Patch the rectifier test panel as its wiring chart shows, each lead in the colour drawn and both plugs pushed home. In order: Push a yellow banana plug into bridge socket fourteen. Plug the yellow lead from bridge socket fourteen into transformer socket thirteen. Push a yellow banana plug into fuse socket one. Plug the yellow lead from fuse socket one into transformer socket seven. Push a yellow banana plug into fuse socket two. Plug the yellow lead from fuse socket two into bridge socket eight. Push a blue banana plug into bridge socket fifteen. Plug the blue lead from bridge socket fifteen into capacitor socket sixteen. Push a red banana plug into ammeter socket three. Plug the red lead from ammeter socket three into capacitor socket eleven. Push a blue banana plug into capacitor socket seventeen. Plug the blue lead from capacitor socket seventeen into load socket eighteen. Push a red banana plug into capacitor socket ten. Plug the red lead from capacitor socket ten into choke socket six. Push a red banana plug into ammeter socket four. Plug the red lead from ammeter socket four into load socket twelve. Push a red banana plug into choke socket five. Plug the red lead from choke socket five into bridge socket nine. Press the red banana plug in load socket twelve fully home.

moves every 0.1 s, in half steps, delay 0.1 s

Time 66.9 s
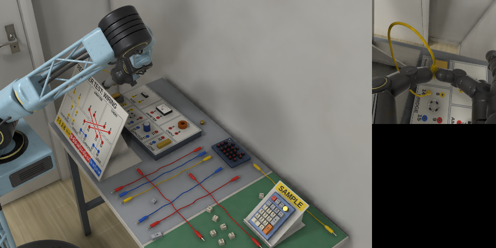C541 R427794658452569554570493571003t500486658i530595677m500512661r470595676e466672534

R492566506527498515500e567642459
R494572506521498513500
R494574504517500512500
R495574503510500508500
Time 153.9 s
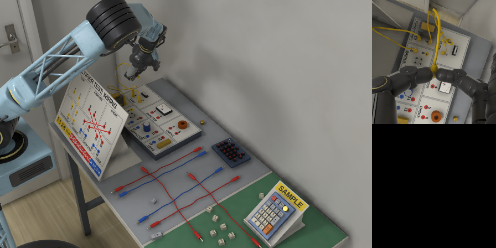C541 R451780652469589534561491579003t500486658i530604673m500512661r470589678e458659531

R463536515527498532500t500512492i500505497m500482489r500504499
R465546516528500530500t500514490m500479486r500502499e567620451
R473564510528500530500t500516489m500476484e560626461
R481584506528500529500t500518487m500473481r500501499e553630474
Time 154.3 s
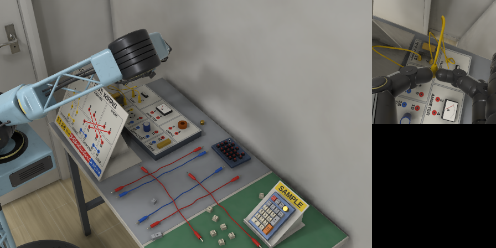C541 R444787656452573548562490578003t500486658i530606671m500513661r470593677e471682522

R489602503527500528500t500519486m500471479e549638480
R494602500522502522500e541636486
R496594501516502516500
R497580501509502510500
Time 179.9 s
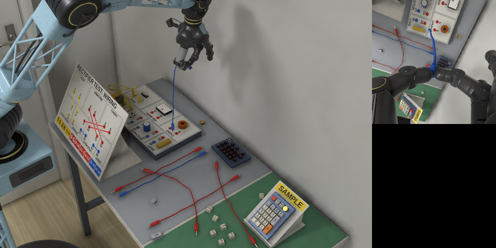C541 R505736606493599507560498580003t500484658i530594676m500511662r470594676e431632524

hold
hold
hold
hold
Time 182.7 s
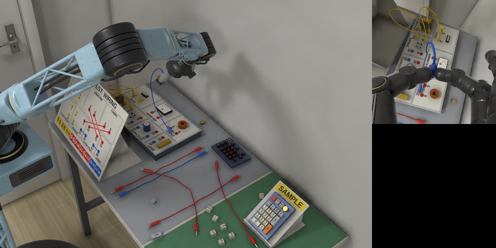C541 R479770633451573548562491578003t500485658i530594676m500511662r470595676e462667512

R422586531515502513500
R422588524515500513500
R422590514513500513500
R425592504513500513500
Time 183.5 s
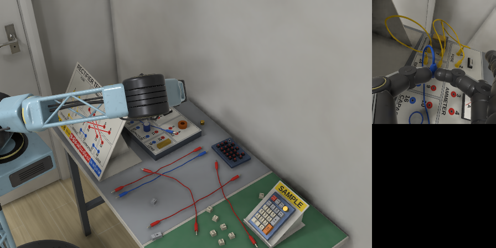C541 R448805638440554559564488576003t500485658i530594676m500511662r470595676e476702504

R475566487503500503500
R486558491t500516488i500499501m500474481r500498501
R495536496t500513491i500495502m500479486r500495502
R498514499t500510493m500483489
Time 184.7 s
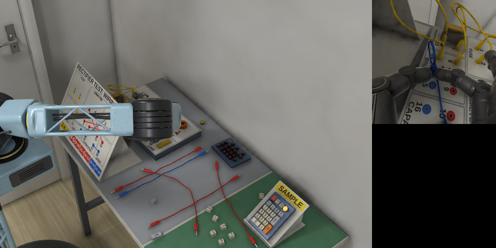C541 R444819636439551561565488575003t500484658i530593677m500511662r470594677e478713502

R510510495504500501500
R507510498
R504510499502502501500
R500508500
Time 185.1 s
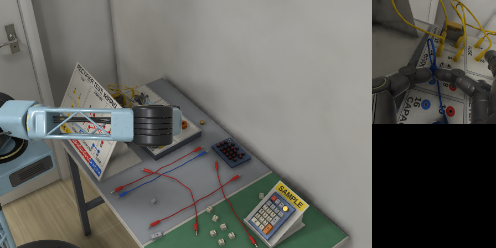C541 R445820635439549562565486575003t500484658i530593677m500511662r470594677e478717501

R498510499
R500508500
hold
hold
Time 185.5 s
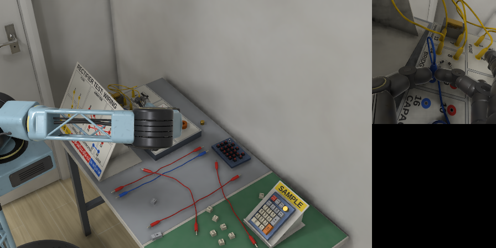C541 R445822635439549563565486574003t500484658i530593677m500511662r470594677e479718501

hold
R504502501491502489500
R506504502482504477500
R503504503477506469500t500510493i500501500m500483489r500501500
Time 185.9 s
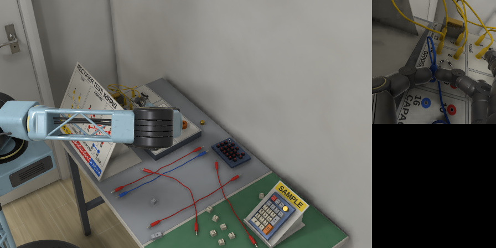C541 R446822635442554561565485574003t500485658i530593677m500511662r470594677e478710505

R499504502475506468500t500512492m500480486
R499504502475506468500t500514491m500477484
R497504501475504468500t500515490m500474481
R497506501475506468500t500517489m500472478
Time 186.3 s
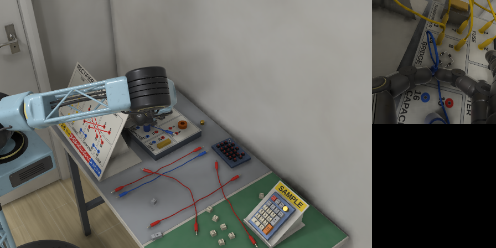C541 R446824635458574553565484574003t500485657i530594677m500511662r470595677e473686522

R497508503477506469500t500518488m500469476
R497512501484504478500
R499516502490502486500
R500522500m500469475
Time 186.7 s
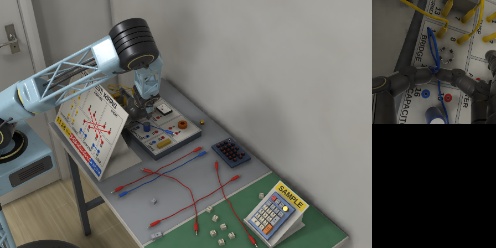C541 R446824635473586544565482574003t500485657i530594677m500512662r470595677e464670539

R497524503
R497520501
hold
hold
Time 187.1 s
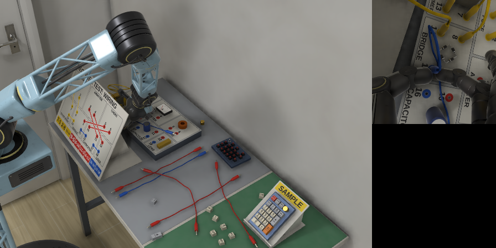C541 R446826635475587543565482574003t500486656i530594677m500513661r470595677e464670541

hold
hold
R497512503499500502500t500509496m500482490
R499510502t500499500m500499500
R499508502m500500501
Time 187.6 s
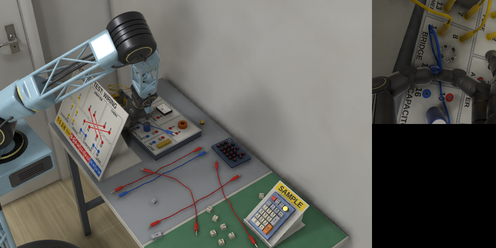C541 R447826635475587543565482574003t500486656i530594677m500512662r470595677e464670540

R497506503m500500501
R497502503m500501500
R497498501
R503490491t500497500m500504500
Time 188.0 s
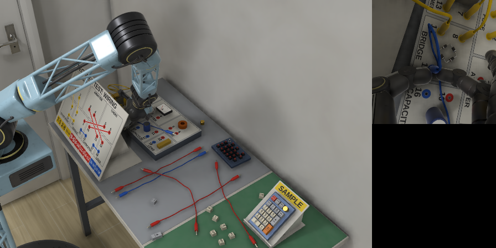C541 R447826635475587543565481574005t500485656i530594677m500513662r470595676e464670541

R511478479t500492501i500510495m500509499r500506497
R517464470i500517491m500508498r500517490
R517452470t500495502i500517490m500504499r500521487
R516440472t500499501i500516489r500519487
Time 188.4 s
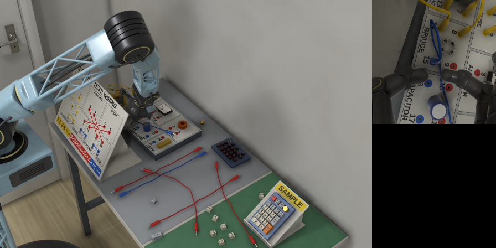C541 R449820630475587543565482574020t500478657i530609669m500521660r470609668e462665534

R515432475t500500501i500514489m500499500r500513490
R510452482i500511491r500509493
hold
hold
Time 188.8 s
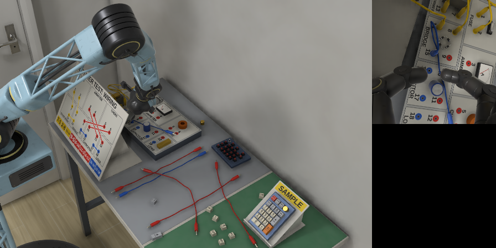C541 R451810626475587543565482574019t500478658i530623658m500520660r470624658e457658528

Ri500502499
hold
R509496499496500492500
R525492496487500481500
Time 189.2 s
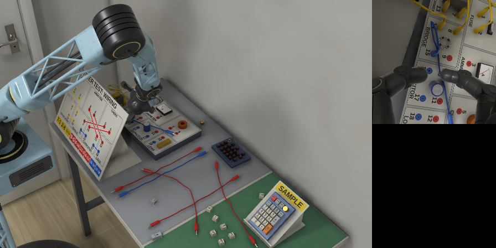C541 R452811626476587542565482574019t500478658i530625657m500520660r470624657e456657529

R534486494482498471500e432430583
R536486493482498471500e426432587
R534488492482500471500e426442589
R532490492484500473500e428450590
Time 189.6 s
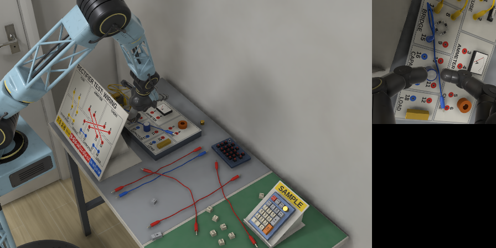C541 R460808624492594532560479577019t500478658i530625657m500520660r470624657e444645544

R527494496485500476500
R527494494486500478500
R525496496486500478500
R524496498486498478500
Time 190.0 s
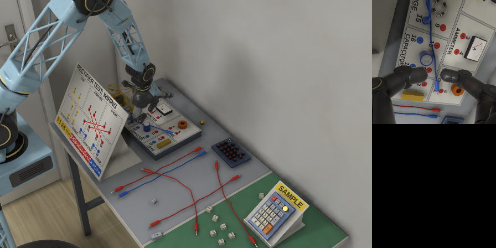C541 R465807623506597524557477579019t500478658i530625657m500520660r470624657e432639559

R522500497485498480500
R525500496487500481500
R525502494487500481500
R525502494487500481500
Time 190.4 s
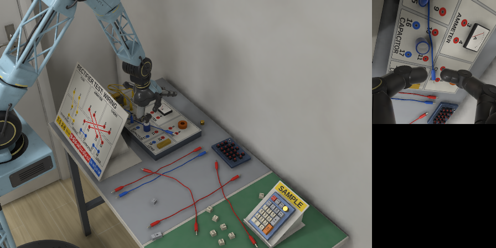C541 R470807622518597516554477581019t500478658i530625657m500520660r470624657e421637573

R525504496487500481500
R525504496487500481500
R523506495487500483500
R523508495487500481500
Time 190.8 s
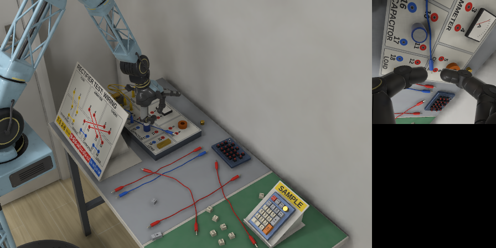C541 R476808620530595507550478583019t500478658i530625657m500520660r470624657e410639588

R523510493487500481500
R521510494487500481500
R522516497485500480500
R523524495486500480500
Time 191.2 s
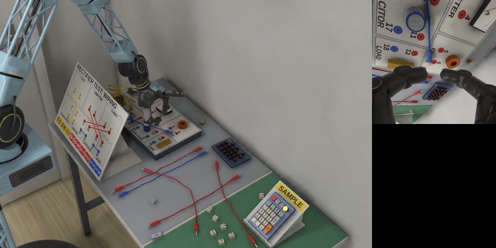C541 R480810619540592501548478585019t500478658i530625657m500520660r470624657e398645604

R522528497486500478500
R520534496487500481500
R513544498489500484500
R509554499493500489500
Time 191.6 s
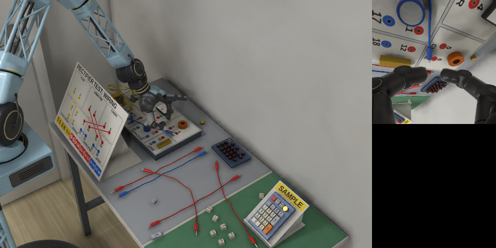C541 R485817618550586494546480587019t500478658i530625657m500520660r470624657e387660622

R503554499
R501534498
R498514499
hold
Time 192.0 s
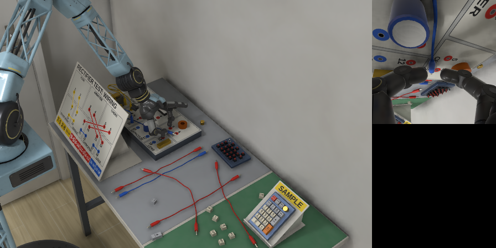C541 R485824618552585493545480587019t500478658i530625657m500520660r470624657e385668628

hold
R503500499
R503504497
R506512496
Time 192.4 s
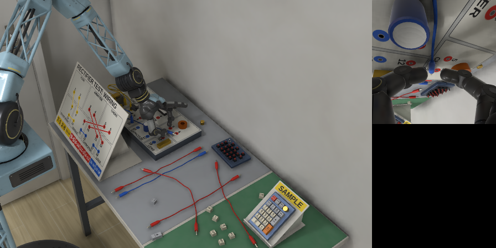C541 R485824618552585493545480587019t500478658i530625657m500520660r470624657e385669628

R506518496
R505520497
R501514498
R500508500
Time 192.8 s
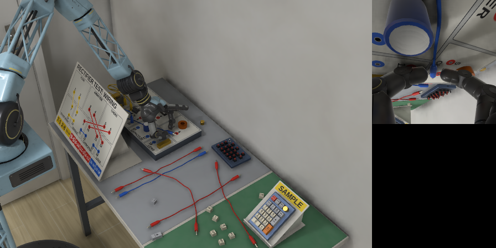C541 R486827617552585492545480587018t500479657i530625657m500520660r470624657e386671630

Rt500502501m500496499
R499508502t500503502m500495500
Rm500495500
R501508504t500503501m500495500
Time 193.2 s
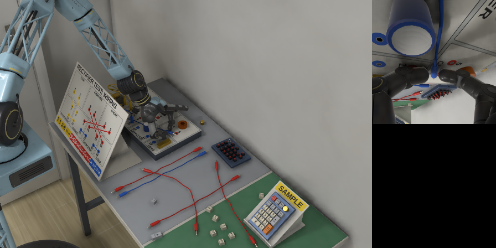C541 R486827617552585492545481587012t500481657i530625657m500516660r470624657e387671630

Rt500503501m500495500
Rm500498500
Rt500503501m500501500
Rt500504501
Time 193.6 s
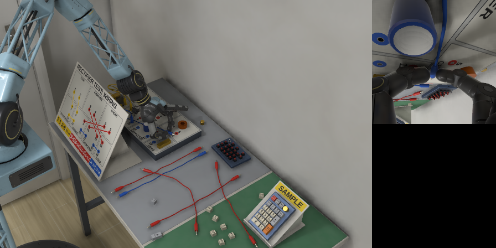C541 R486827617552585492545481587008t500482657i530625657m500513660r470624657e387671629

hold
Rt500504501
Rt500504501
hold
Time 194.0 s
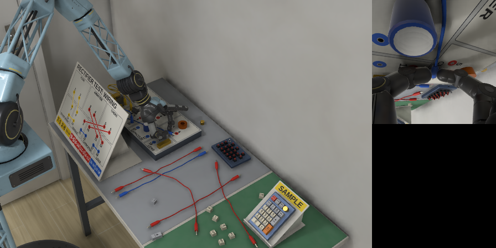C541 R486827617552585492545481587006t500485657i530625657m500515660r470624657e387671630

Rt500503501
R503506503t500503501
Rt500503501
Rt500499500m500499499
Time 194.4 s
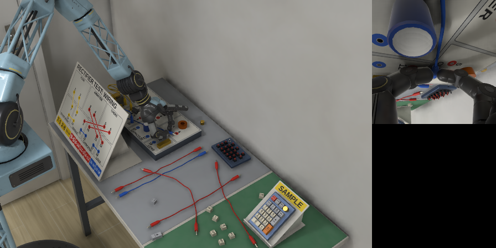C541 R486827617552585492545480587004t500487657i530625657m500515661r470624657e387671630

Rt500505497i500498502m500487493r500497502
Rt500512492i500494505m500477485r500494505
Rt500517489i500491507m500471480r500492506
Ri500492506r500492506
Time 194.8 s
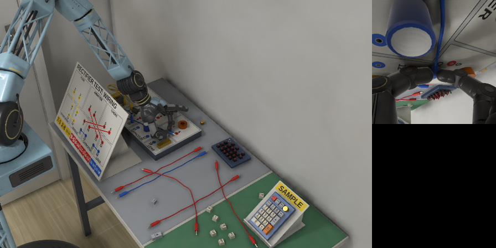C541 R486827617552585492545480587004t500487657i530619662m500514660r470619662e387671630

Ri500492506m500471480r500492506
R501504503t500518488i500492505r500492505
R501502503i500492505r500492505
Ri500492505m500471479r500492505
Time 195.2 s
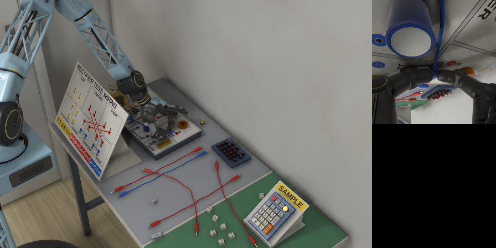C541 R486827617552585493545480587003t500487657i530609669m500514660r470609669e387671630

R502498501i500492505r500492505
R502490501i500492505r500492505
R500478500t500517489i500492504m500473481r500491504
R498464499t500514491i500493503m500477485r500492504
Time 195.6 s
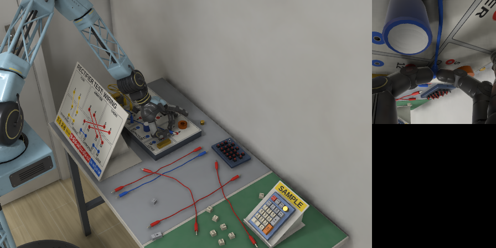C541 R486825618552585493545480587003t500487658i530599674m500513660r470599675e386670629

R500466500t500510493i500493503m500482489r500492504
Rt500508494i500494502m500486492r500494503
R500496500i500497501r500498501
Rr500501499
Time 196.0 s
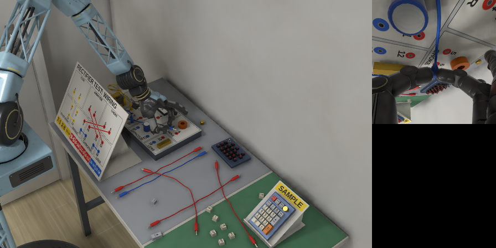C541 R486821618552585493545480587003t500487658i530592677m500513660r470591678e385666626

Ri500502499
hold
R500498500499500502500
R493482502501498509500i500501500r500502499
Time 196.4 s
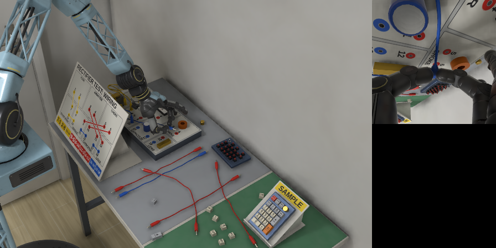C541 R486821618552585493545480587003t500486658i530593677m500513660r470593677e386665626

R487464506502498518500
R485450508505496523500t500510494i500501500m500484491
R482448509506496525500t500512492m500481488
R480448508506496525500t500514491m500478486e571420382
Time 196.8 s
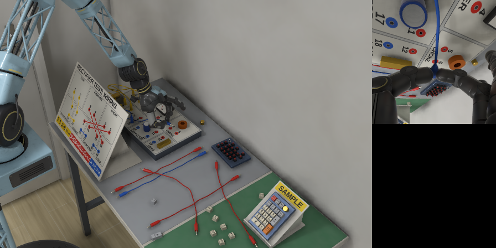C541 R482813619540591496545484588003t500487658i530595676m500513660r470594676e398649609

R480446508506496525500t500515490m500475484e561432388
R480452508507496523500t500517488m500472481e548446400
R486462504506498519500t500518487m500471480e537462422
R487472502504498514500t500520486m500470479e525474445
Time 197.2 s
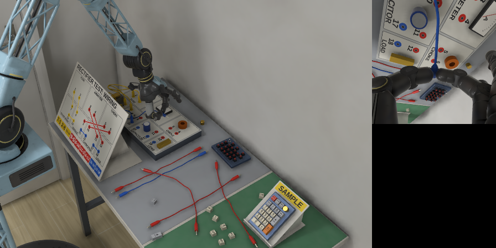C541 R478804621527596500545487588003t500487658i530595676m500513661r470594676e406639591

R489476503503498511500e518480458
R491476503504498512500t500519487i500499500m500471480e515484463
R489478501504498512500t500516489i500498501m500475484r500498501
R489478502502498511500t500513491m500479487
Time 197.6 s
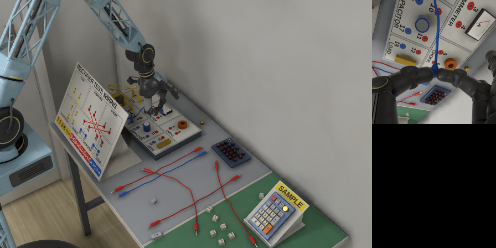C541 R476799621520598503545489589003t500487658i530594677m500513661r470594676e408635584

R488476504503498511500e508488471
R481460506504498518500e503480461
R468436506509496530500t500511493i500499500m500484491e506472439
R459418509511494537500t500512492i500500499m500481489r500501500
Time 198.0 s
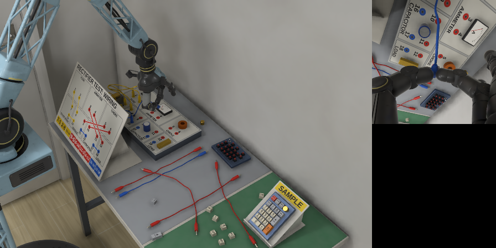C541 R471791623508600506544492589003t500487658i530593677m500513661r470593677e409631576

R456416511512492540500t500514490i500501499m500478486
R465438509512492534500t500516489i500502499m500475484r500501499
R477466505509496524500t500518487m500473481
R487488502507498517500t500519485m500470478
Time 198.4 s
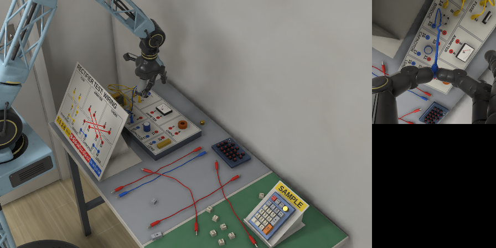C541 R464778624486598513541494591003t500487658i530593676m500513661r470593677e411627564

R489494502505498516500
R489492501506498515500t500518487m500472481
R489490501506498515500t500514489i500498501m500477485r500498501
R485500501508498520500t500511492i500495502m500482489r500495502
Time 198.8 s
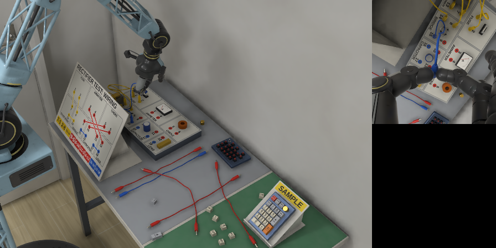C541 R461777625477596516541495591003t500487658i530593677m500513661r470593676e414628562

R480514504514496528500t500510493i500498501m500484491r500498501
R478526501518496535500t500512491i500501500m500481488r500501500
R477530501520496536500t500514490i500503499m500478486
R476532502521496537500t500516489m500475484r500502499
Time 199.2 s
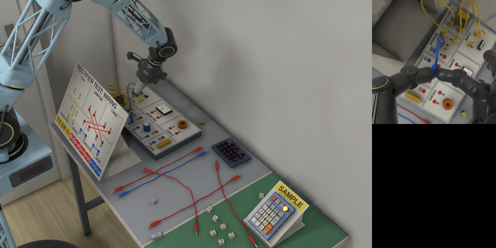C541 R456780626457587525539494592003t500487658i530593677m500513661r470593677e426635559

R475538504521496537500t500518487m500472481
R481552500521498537500t500519486i500501499m500470478
R485568499520500536500t500519485r500501500
R488584498518500534500m500469477e595604505
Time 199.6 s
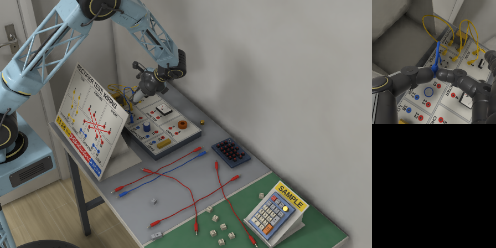C541 R452790626437570534539490591003t500487658i530593676m500514661r470594676e444649555

R492598499517500531500i500501500e580612538
R496600501514500526500e566610548
R497592501513500519500e557602530
R498578499509500511500t500518486i500499500m500471479
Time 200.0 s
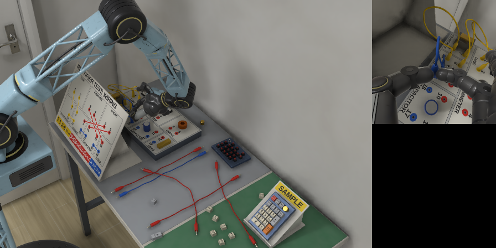C541 R450808627426553540541488591003t500487658i530595676m500513661r470594676e458670562

R499568497t500515489i500496502m500476484r500497501
R498548499t500512492i500494502m500481488r500494502
Rt500511493i500497501m500483490r500496501
R499504502i500501500r500501500
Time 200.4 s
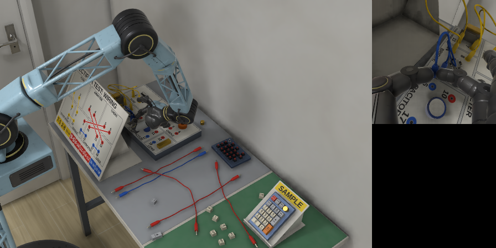C541 R450818626424551541541488590003t500487658i530590678m500513662r470590678e464680563

Rt500510493i500503499m500485491r500503499
R500500500i500503499r500503499
Rr500502499
hold
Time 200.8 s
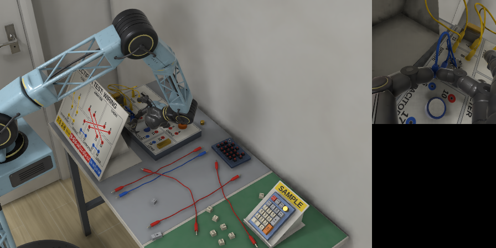C541 R450818627425551541541487590003t500487658i530593677m500513662r470593677e463680563

hold
R501498498
hold
hold
hold
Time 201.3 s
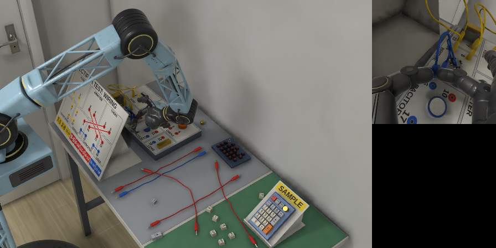C541 R450818626425551541541487590003t500487658i530593677m500513662r470594676e463679563

R507504498501500503500
R512508496505500504500
R515512494508500503500
R510512495508500503500
R507510498
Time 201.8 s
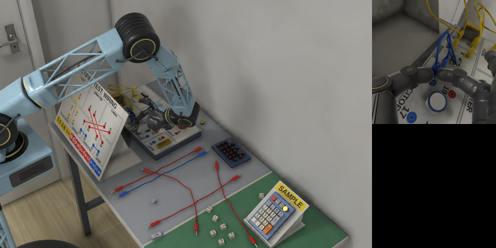C541 R453820625424548543541485590003t500487658i530593677m500513662r470594676e466684561

R503510499
R500508500
R498508499
hold
